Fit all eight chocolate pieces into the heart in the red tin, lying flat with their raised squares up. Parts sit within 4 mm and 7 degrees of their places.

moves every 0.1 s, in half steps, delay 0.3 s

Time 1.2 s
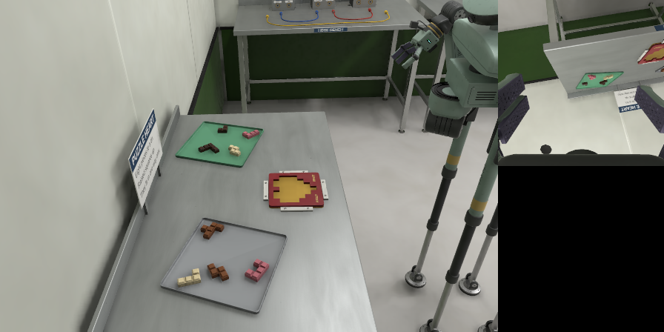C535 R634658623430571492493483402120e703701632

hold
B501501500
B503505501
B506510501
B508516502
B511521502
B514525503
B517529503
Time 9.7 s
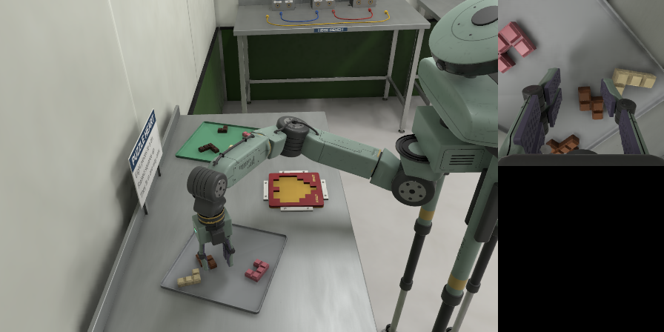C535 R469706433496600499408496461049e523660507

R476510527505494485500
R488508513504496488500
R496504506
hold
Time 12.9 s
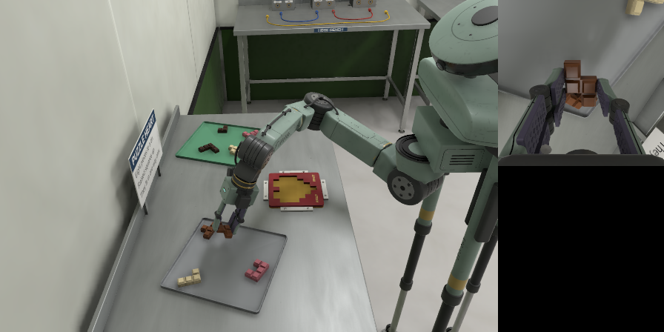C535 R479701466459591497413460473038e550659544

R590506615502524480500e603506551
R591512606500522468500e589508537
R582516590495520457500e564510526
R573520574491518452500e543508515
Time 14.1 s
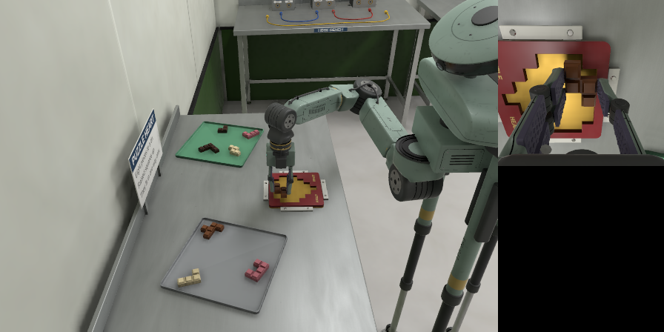C535 R516708507500600500400500503038e587660561

hold
R499502498
R498504496500498500500
R498508496
R499510498
R500512500
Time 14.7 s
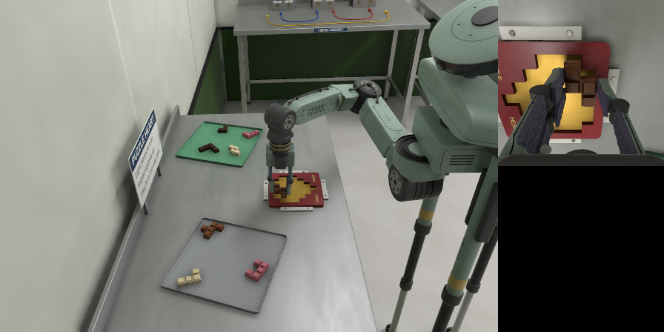C535 R515708507500600500400500503038e586660561

R500512500
R500512500
R500510500
R500508500
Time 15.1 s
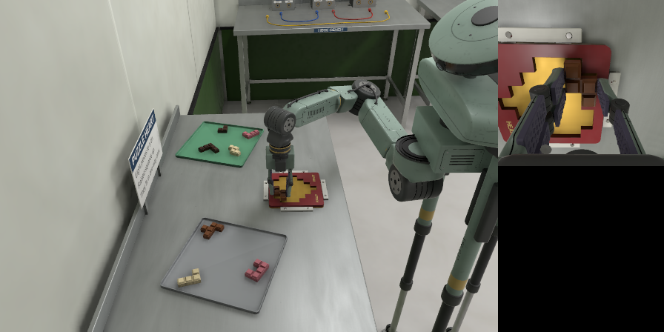C535 R515710506500600500400500503038e586661561

R500506500
R498506501
hold
hold
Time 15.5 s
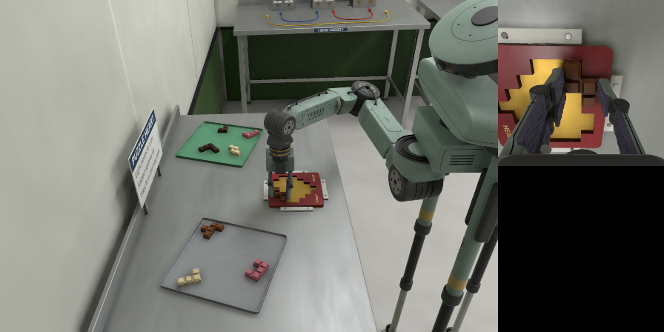C535 R515712506500600500400500503038e586662562

hold
R500500500500500500505
hold
hold
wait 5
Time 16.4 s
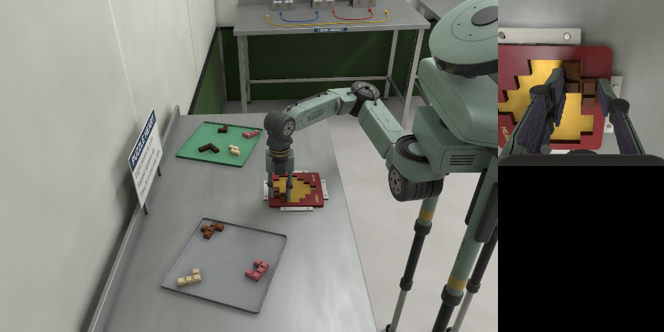C535 R515713507500600500400500503039e586662562

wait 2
R500490500
R499480498501500502500
R485468491503502512500e502474495
R469460482506506526486e499470492
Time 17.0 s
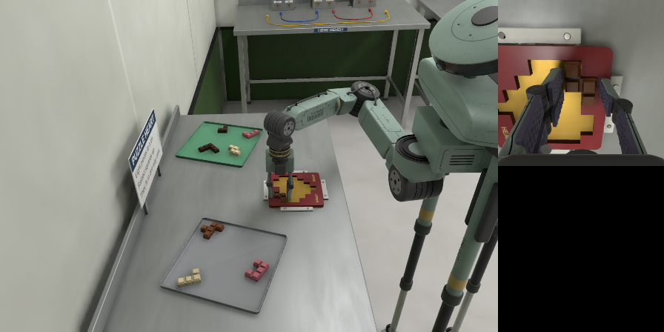C535 R515712507500600500400500503044e586662562

R445456466508510540500e489472489
R426456450506514547500e475474486
R406460435500516543500e448474478
R398468425492518533500e422480467
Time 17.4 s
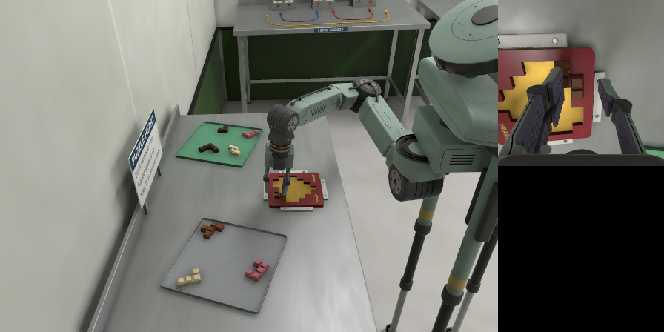C535 R509704503484599504402484506037e585657560

R391478419487518521500e405486459
R390486415482520509500e394492446
R392496415482520499500e387496434
R401506422485518485500e387502423
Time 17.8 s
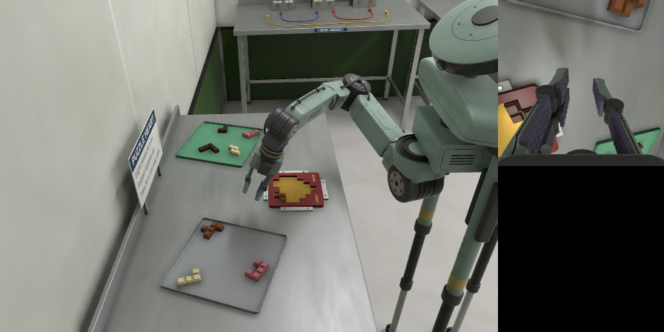C535 R489697488462592505410461519030e570652554

R413522430488518466500e381508404
R428534441494516453500
R450540456498512453500
R468538470501508461500
